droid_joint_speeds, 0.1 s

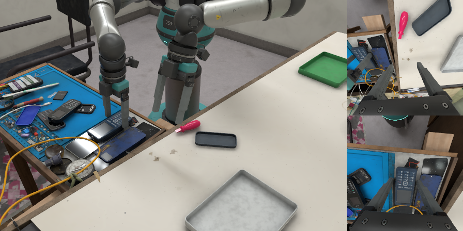R joints 96 -15 -105 45 -77 82 -121, 471 127 34, 5 -3 -100, 0 100 -3, 66. L joints -41 116 44 104 97 -68 33, 454 318 137, 35 1 -94, 1 100 1, 66. Torso joints 26. Camera 912 733 606, -60 -52 -61, -65 76 0

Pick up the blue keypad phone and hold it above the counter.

[-0.02, -0.02, -0.01, -0.03, -0.01, -0.01, -0.01, 0.18, 0.00, 0.00, 0.00, 0.00, 0.00, 0.00, 0.00, 0.17, 0.000]
